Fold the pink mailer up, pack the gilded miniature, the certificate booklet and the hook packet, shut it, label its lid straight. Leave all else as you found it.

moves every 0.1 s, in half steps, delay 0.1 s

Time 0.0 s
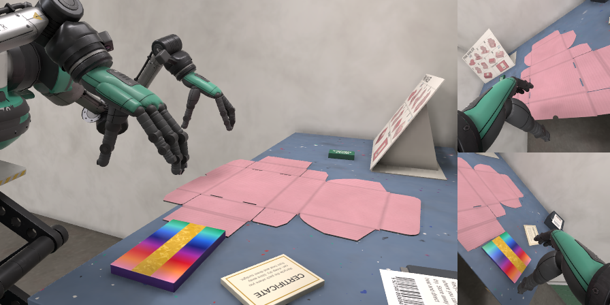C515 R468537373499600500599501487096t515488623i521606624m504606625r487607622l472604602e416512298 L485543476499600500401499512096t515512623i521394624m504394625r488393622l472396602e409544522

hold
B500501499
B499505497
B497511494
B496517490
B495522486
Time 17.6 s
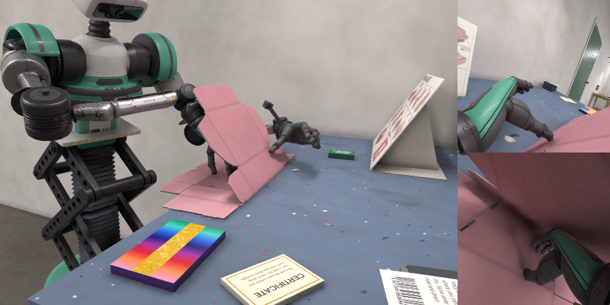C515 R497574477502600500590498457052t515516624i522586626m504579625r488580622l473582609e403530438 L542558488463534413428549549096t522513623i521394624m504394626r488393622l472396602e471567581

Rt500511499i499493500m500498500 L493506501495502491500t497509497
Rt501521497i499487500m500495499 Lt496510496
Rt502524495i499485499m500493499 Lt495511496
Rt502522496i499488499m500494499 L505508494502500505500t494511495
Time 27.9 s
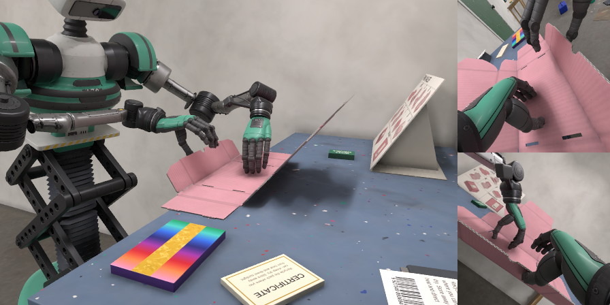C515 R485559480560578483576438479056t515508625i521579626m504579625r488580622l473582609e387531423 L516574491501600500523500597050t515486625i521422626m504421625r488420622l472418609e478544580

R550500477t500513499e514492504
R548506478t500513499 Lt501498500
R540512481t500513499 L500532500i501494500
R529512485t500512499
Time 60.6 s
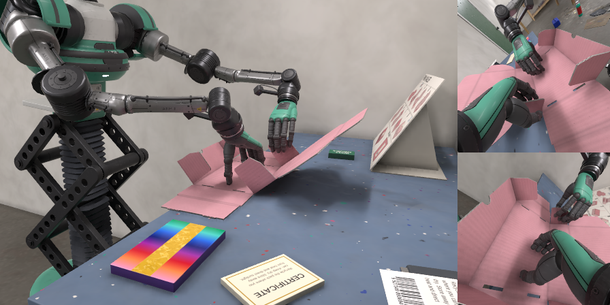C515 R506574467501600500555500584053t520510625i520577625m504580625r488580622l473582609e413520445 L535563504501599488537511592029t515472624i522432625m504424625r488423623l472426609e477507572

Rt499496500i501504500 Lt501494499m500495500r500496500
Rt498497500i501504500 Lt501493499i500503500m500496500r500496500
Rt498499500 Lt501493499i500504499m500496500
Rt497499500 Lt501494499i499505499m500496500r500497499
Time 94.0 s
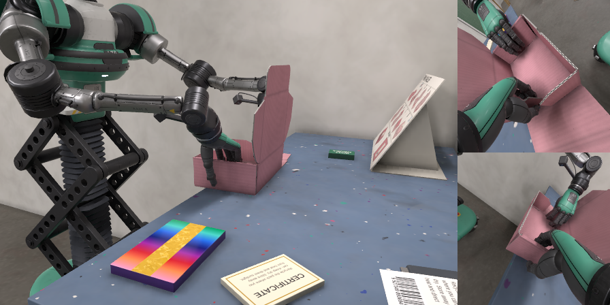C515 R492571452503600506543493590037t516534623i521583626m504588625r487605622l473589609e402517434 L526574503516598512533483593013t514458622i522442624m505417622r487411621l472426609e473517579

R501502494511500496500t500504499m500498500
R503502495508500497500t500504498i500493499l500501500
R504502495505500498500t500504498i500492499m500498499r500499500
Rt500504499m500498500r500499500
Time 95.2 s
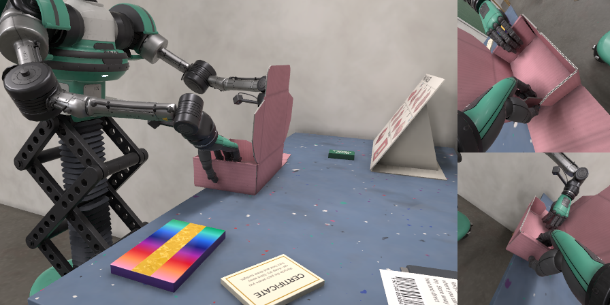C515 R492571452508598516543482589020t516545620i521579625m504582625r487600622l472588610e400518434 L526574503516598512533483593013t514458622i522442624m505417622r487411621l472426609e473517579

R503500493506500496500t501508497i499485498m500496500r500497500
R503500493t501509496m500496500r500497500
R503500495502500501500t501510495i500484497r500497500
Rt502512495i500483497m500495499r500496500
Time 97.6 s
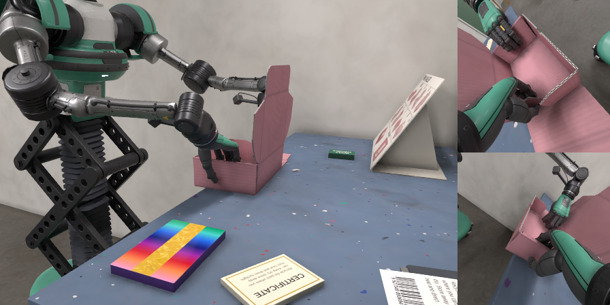C515 R492571452507599513543486589030t516540622i521584626m504586626r487587621l473591609e401518434 L526574503516598512533483593013t514458622i522442624m505417622r487411621l472426609e473517578

R507504508489500506500t500486501i500500499r500496500l500501500
R506506505489500506500m500499500l500498501
R507506503490500507500t500496500m500498500l499498501
R506506505493500506500i500499500m500496500r500497500l500497501
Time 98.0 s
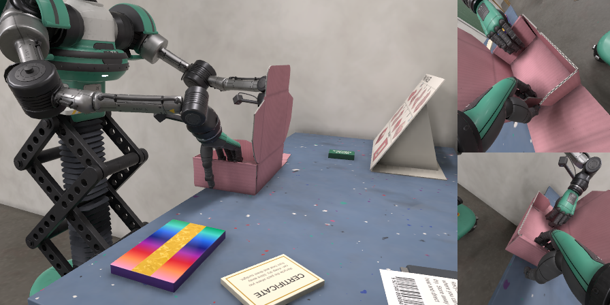C515 R493571453503600504543495590053t515519624i521586625m504588625r487585621l473593608e403517434 L526574503516598512533483593013t514458622i522442624m505417622r487411621l472426609e473517579

R505504503494500504500m500495500l500497501
Ri500497500l500497501
R504504500i500496500m500496500l500497500
Ri500495500m500497500l499498500
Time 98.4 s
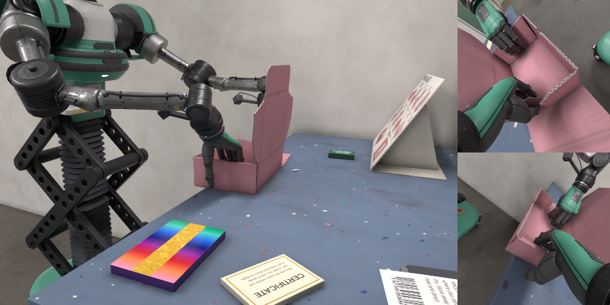C515 R493572454500600500543500590052t515517624i521585625m504584625r487583621l473590609e404516435 L526574503516598512533483593013t514458622i522442624m505416622r487411621l472426609e473517579

Rm500497501l499498500
Rl500495500
Ri500497500r500501500l500494500
Rt500503500i500500501m501500500r500495500
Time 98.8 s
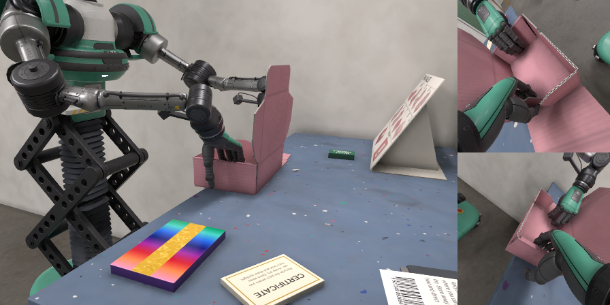C515 R493572454500600500543500590049t515517624i521581625m504582626r487582621l472586609e404516435 L526574503516598512533483593013t514458622i522442624m505416622r487411621l472426609e473517579

Rm500501499l500496500
Rt500503500i500501500l500495500
Rt500503500r500501500l500495500
Rt500503500r500501500l500495500
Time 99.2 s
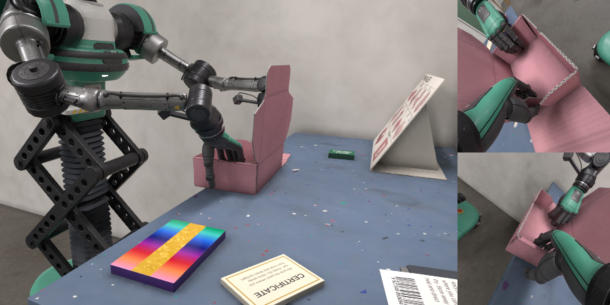C515 R493572454500600500543500590047t515519624i521581626m504582625r487580621l472579609e404516435 L526574503516598512533483593013t514458622i522442624m505416622r487411621l472426609e473517579

Rt500503500l500495500
Rt500503500l500499500
Rt500503500
Rt500503500l500501500
Rt500503500
hold
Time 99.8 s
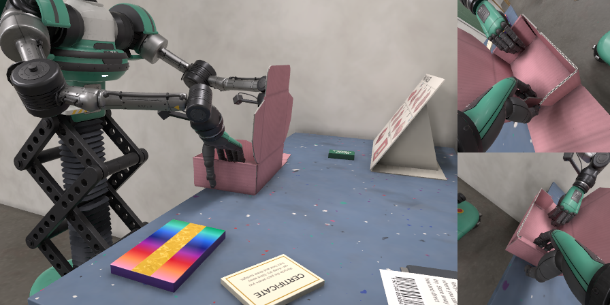C515 R493572454500600500543500590043t515524624i521582625m504583625r487581621l472576609e404516435 L526574503516598512533483593013t514458622i522442624m505416622r487411621l472426609e473517579

Rt500503500
hold
Rt500502500
Rt500502500
Rt500502500
Rt500502500
Rt499502500
Rt499502500
hold
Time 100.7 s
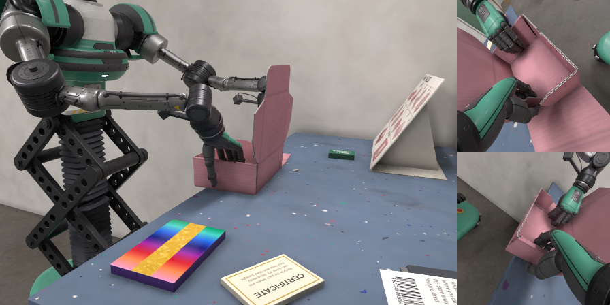C515 R493572454500600500543500590036t515531624i521582625m504583625r487581621l472577609e404516435 L526574503516598512533483593013t514458622i522442624m505416622r487411621l472426609e473517579

Rt500502500
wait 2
Rt500501500
Rt500502500
hold
Rt500502500
Rt500502500
Rt500502500
Rt500502500
Rt500502500
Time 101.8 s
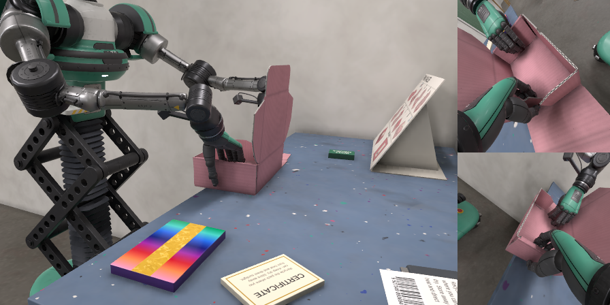C515 R493572454500600500543500590031t515536624i521582625m504583625r487581621l472577609e404516435 L526574503516598512533483593013t514458622i522442624m505416622r487411621l472426609e473517579

Rt500502500
Rt500505498i500496500m500498500r500499500l500502500
Rt502521491i500487499m500494500r500497500
Rt505534481i500479496m500489498r500495500
Rt505536479i500478496m500489498r500494499
Rt505534480i499479495m500490498r500494499l500497500
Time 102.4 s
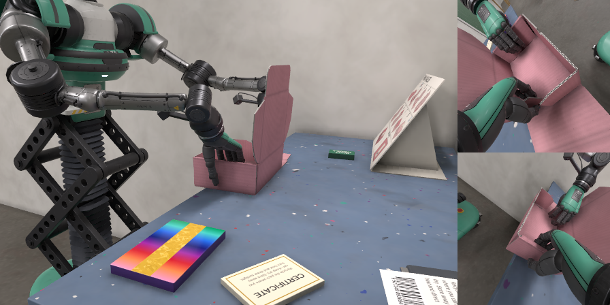C515 R493572453500600499543500590023t515540623i521578625m504580625r487580622l472578609e404516435 L526574503516598512533483593013t514458622i522442624m505417622r487411621l472426609e473517579

Rt505533481r500494499
Ri499481495m501492498
Rt505532481r501496500l500497500
Ri500484496m500494499r501496500
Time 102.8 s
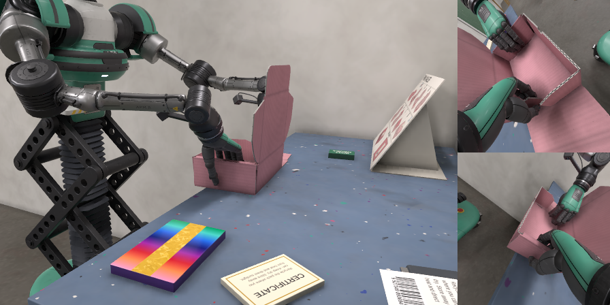C515 R492572453500600499544500590012t516545621i521572624m504574624r487575621l472576609e403516435 L526574503516598512533483593013t514458622i522443624m505417622r487411621l472426609e473517579

Rt504529483i500485496m500495499r500496500
Ri500485496m500495499r500496500l500497500
Ri499485496m500495499
R509498509t503528483i499484495r500496499
Rm500494499r500495499l500498500
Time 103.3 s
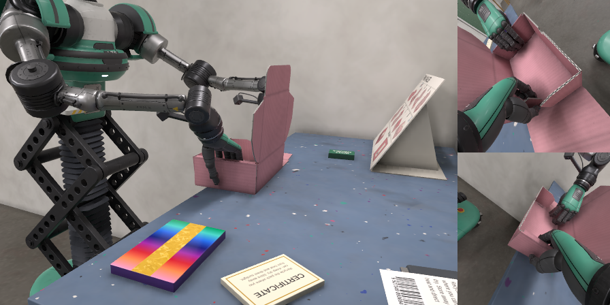C515 R492573453500600499543501590004t516549621i521567624m504569623r488570621l472572609e403516435 L526574504516598513533482593013t514459623i521444623m505418621r487411621l472426609e474517579

hold
R508498506m500495498l500499500
Rl500501500
hold
hold
Rt503528483l500499500
R509498504l500498500
Rm501494498
Rl500499500
R507498503t502527484l500501500
hold
Rm500494498r501495499
Rl500499500
Rl500498500
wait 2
R507500503497500501500t502526485l500501500
R508502506492502503500
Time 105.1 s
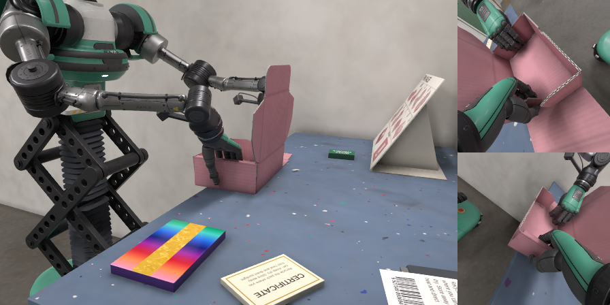C515 R492573453500600499543501590004t516549621i521567624m504569623r488570621l472571609e403516435 L526574504516598513533482593013t514459623i521444623m505418621r487411621l472426609e474517579

R509504509486502507500
R510510511480500510500t501528484i500484495m500492497r500495498l500498500
R511514514476500513500
R513518515474500514500m500493498
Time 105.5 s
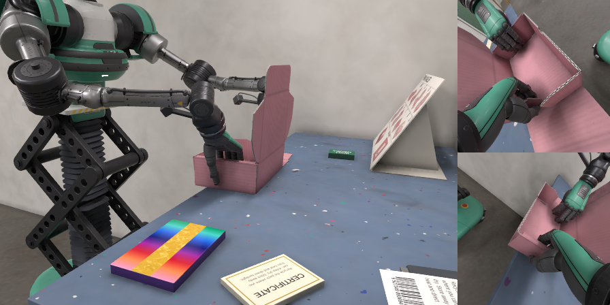C515 R492572453496599490543511590004t516548622i521567624m504568623r488569621l472571609e406515435 L526574504517598513533482593013t514459623i521444623m504418621r487411621l472426609e474517579

R513522515474500514500t502531482i499486496m500495498e531488514
R511526514476500513500t505536477i499486496m500497500r500498500e530490516
R510526511482500511500
R508526511488500507500t506538476r500499501
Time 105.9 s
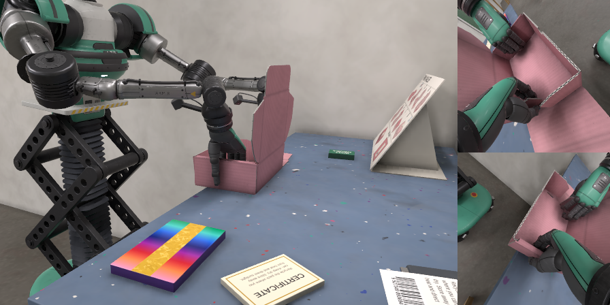C515 R493573454487595472541531586004t515545624i521563623m504565622r488566619l472570609e411512437 L526574504517598513533482593013t514459623i521444623m504418621r487411621l472426609e474517579

R507504499502500501500 L507506499499500502500
Rr500498500
L505508498502500501500
Rt505536477i500485495m500495498r500496499 L500508500
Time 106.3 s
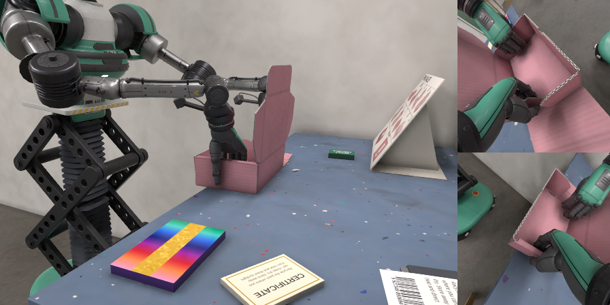C515 R494572453486595471541532585005t516546623i521565623m504567623r488567621l472570609e412512437 L527574504516598511533484593013t514458622i522442624m505418623r487411621l472426609e474517579

hold
hold
Li500505498
hold
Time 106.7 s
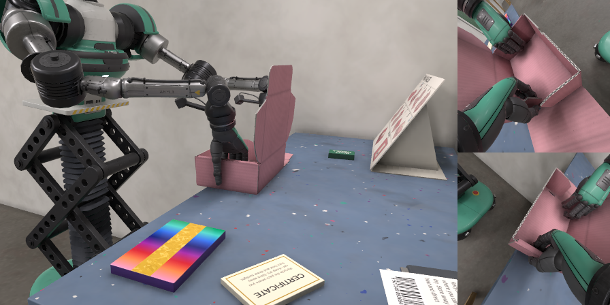C515 R494572454486595471541533585005t515546623i521564623m504567623r488567621l472570609e412512437 L527574504516598512533483593013t514458622i522442624m504418623r487411621l472426609e474517579

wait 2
Rt504530483i499488496m500496499
R503508504t501512495i500495499m500499500r500499500
R504508506t500499500i500501500m500501500r500501500
R506508507497500501500t500499500l500502500
R506508507t500500499i500503500m500503500r500503500l500503500
R507504508t500500499i500503500m500503500r500503500l500504500
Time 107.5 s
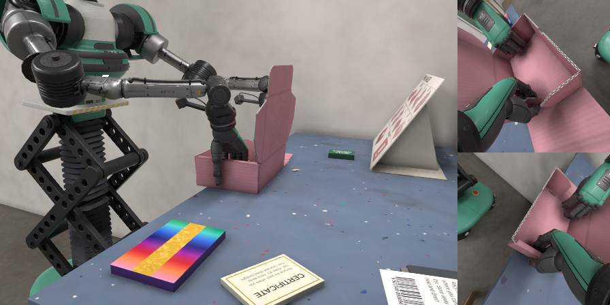C515 R494573454486594470541533585009t515542624i521565623m504567623r488567621l473570609e412512438 L527574504516598512533483593013t514458622i522442624m505418623r487411621l472426609e474517579

R507494508502500501500t500497499i500506501m500506501r500506500l500505500
R506482505508500497500t499487499i500507501m500506501
R504462502517500492500t499483499i500506501m500505501r500503501l500501500
R499446497523500489500t499483499i500502501m500501501r500500501l500498500
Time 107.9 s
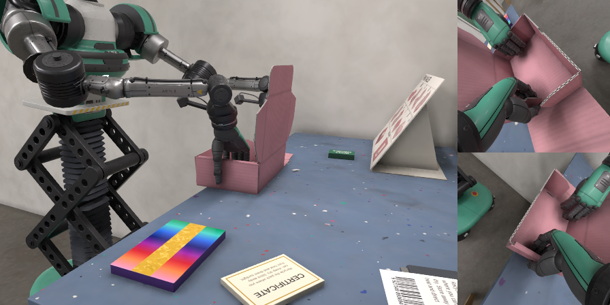C515 R495571455487595472541531586022t515535624i521571624m504573624r488573621l473575609e412511438 L527574504516598512533483593013t514458622i522442624m505418623r487411621l472426609e474517579

R496436494528500487500t500493501i500499501m500499501r500498501l500496500
R495436491530500488500t500500501i500497501m500497501r500496500l500497500
R497448483525500490500i500496500m500496500
R495464478517500492500m500496500
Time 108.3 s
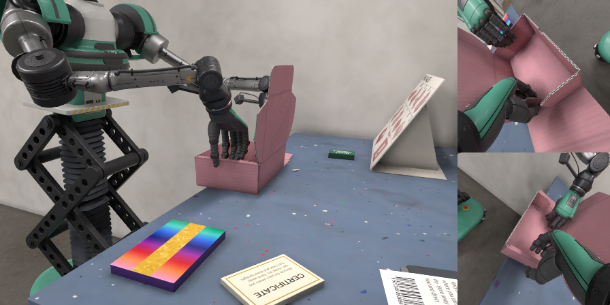C515 R495559455496600491543510590036t515522624i521572625m504574625r488572622l473572609e407511433 L527574504516598512533483593013t514458622i522442624m505418623r487411621l472426609e474517579

R492484474509500495500
R493500477
R496514485502500501500
R499522493
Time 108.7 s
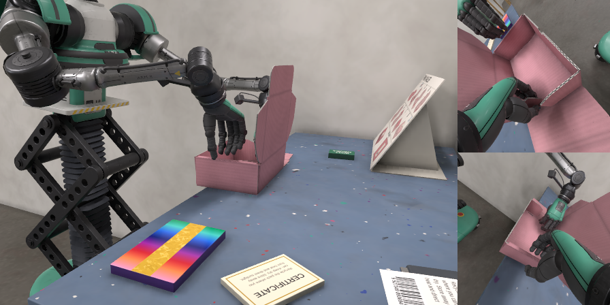C515 R494554451500600499543501590031t515524624i521570625m504570625r488570622l473572609e404510431 L527573504516598512533483593013t514458622i522442624m505417623r487411621l472426609e474517579

R501526498
R501526498
R500532496
R500538496m499502502
